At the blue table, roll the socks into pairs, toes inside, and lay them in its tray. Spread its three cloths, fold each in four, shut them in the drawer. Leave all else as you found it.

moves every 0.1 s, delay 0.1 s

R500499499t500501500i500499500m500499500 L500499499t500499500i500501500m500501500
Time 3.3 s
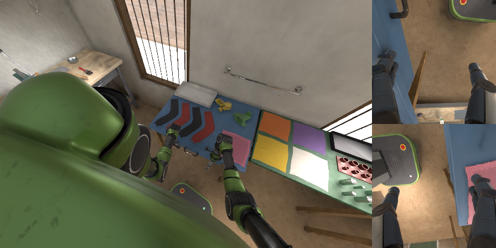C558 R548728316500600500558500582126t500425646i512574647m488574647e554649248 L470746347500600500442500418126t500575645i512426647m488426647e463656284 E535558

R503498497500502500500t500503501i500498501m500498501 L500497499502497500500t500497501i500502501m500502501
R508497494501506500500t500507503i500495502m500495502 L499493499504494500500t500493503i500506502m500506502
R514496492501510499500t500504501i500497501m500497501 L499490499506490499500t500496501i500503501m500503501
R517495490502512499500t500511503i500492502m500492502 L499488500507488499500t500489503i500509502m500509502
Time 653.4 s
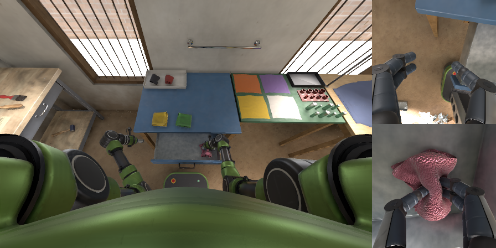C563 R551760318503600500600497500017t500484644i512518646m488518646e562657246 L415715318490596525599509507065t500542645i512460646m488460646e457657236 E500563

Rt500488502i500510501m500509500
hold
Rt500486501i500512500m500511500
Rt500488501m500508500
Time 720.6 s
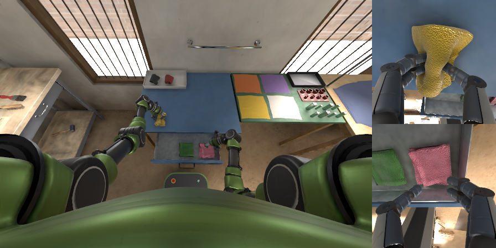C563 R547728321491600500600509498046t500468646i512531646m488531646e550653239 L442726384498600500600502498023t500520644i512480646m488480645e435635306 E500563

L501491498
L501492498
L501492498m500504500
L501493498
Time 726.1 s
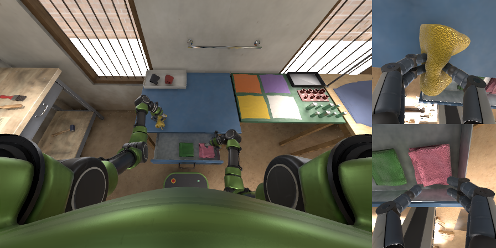C563 R547728321491600500600509498046t500468646i512531646m488531646e550653239 L446715374498600500600502498021t500519644i512481645m488481646e438645291 E500563

L512496468
L513497465
L514498464
L514498463
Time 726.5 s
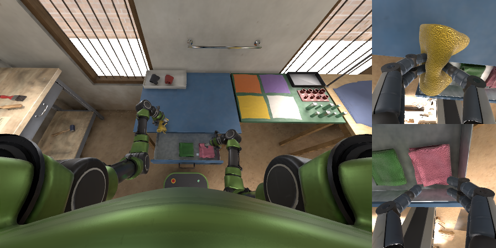C563 R547728321491600500600509498046t500468646i512531646m488531646e550653239 L450713363498600500600502498021t500519644i512481645m488481646e440649279 E500563

L514500463
L514502462
L514505461
L514507461
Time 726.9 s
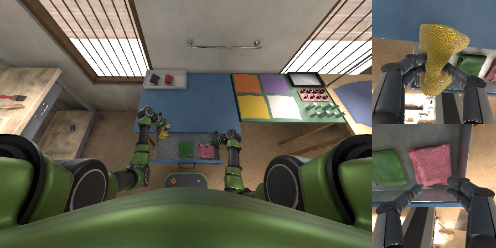C563 R547728321491600500600509498046t500468646i512531646m488531646e550653239 L455714350498600500600502498021t500519644i512481645m488481646e442652266 E500563

L513509462
L512510465
L509512468
L508515471
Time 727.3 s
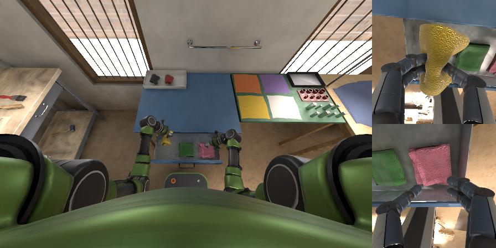C563 R547728322491600500600509498046t500468646i512531646m488531646e550653239 L460717338498600500600502498021t500519644i512481645m488481646e442653253 E500563

L506522473
L505527476
L503531481
L502532487
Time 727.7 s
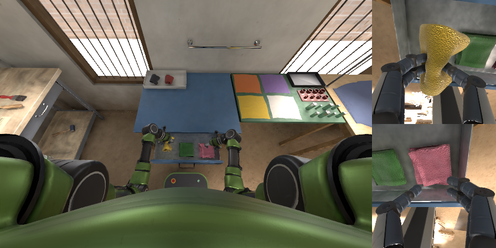C563 R547728322491600500600509498046t500468646i512531646m488531646e550653240 L462725329498600500600502498021t500519644i512481645m488481646e442653245 E500563

L501531492
L501529495
L500527497
L500526498
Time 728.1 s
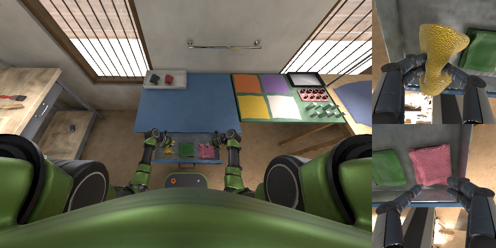C563 R547728322491600500600509498046t500468646i512531646m488531646e550653240 L462736326498600500600502498021t500519644i512481645m488481646e442653244 E500563

L500525499
L500522499
L500515499
hold
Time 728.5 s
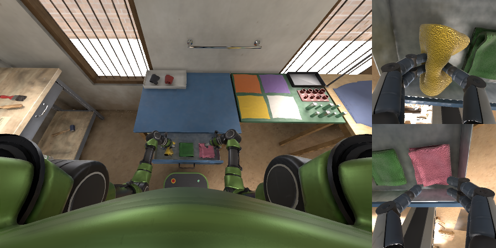C563 R547728322491600500600509498046t500468646i512531646m488531646e550653240 L462745326498600500600502498021t500519644i512481645m488481646e442653247 E500563

hold
hold
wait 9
L499501499
L498503499
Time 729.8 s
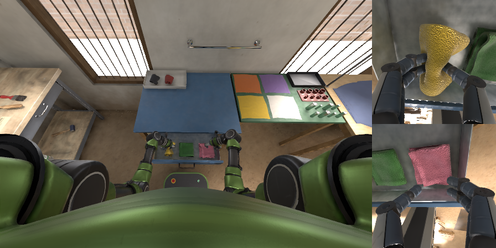C563 R547728322491600500600509498046t500468646i512531646m488531646e550653240 L462746326498600500600502498021t500519644i512481645m488481646e442653248 E500563

L497505499
L497506500
L496506500
L495506499
